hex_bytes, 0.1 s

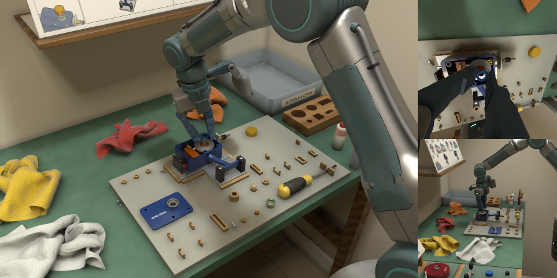R 2 594 804, 21 98 6, 94 -22 25, 22. Base. Camera 695, 0 60 80, 100 0 0

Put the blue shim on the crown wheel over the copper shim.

805801807800800800C5F800800800
